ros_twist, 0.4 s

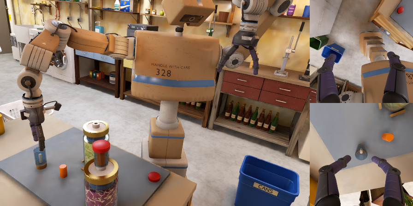R 410 -524 958, 0 0 -100, 82 57 0, 52, tips 0 -35 146, 0 34 147. L 282 200 1240, 0 0 -100, 0 -100 0, 126, tips 0 75 146, 0 -74 147. Base. Camera 1100 -199 1429, -92 10 -39, 7 99 9

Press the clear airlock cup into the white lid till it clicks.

right_twist: {linear: {x: 0.001, y: 0.000, z: -0.071}, angular: {x: 0.00, y: 0.00, z: 0.00}}
right_gripper: {position: 0.052}
right_thumb: {thumb_x: 0.000, thumb_y: 0.000, thumb_z: 0.000}
right_index: {index_x: 0.000, index_y: 0.000, index_z: 0.000}
left_twist: {linear: {x: 0.000, y: 0.000, z: 0.000}, angular: {x: 0.00, y: 0.00, z: 0.00}}
left_gripper: {position: 0.126}
left_thumb: {thumb_x: 0.000, thumb_y: 0.000, thumb_z: 0.000}
left_index: {index_x: 0.000, index_y: 0.000, index_z: 0.000}
cmd_vel: {linear: {x: 0.000, y: 0.000}, angular: {z: 0.000}}
